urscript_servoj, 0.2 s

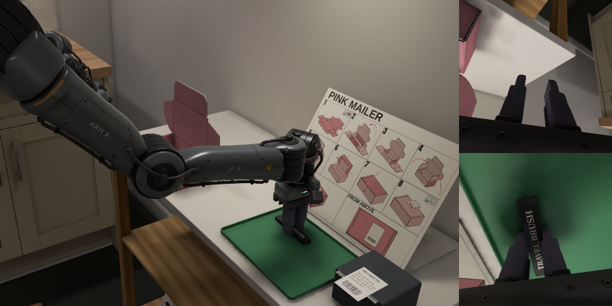R joints 31 20 27 51 -34 -87 -59, 540 -528 19, 0 0 -100, -88 48 0, 21. L joints 63 29 -84 91 -52 -53 130, 601 100 118, 61 1 -79, -1 100 0, 28. Torso joints 585. Base. Camera -414 -912 726, 77 45 -46, 52 -85 3
servoj([0.5436, 0.3505, 0.4635, 0.8928, -0.6016, -1.5193, -1.0370]) # right
rq_move(197) # right
servoj([1.0987, 0.4979, -1.4605, 1.5802, -0.9039, -0.9293, 2.2637]) # left
rq_move(179) # left
set_torso([0.585])
set_base([0.000, 0.000, 0.0000])

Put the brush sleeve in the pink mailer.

servoj([0.5427, 0.3451, 0.4692, 0.9061, -0.6062, -1.5313, -1.0339]) # right
rq_move(206) # right
set_base([0.000, 0.000, 0.0001])
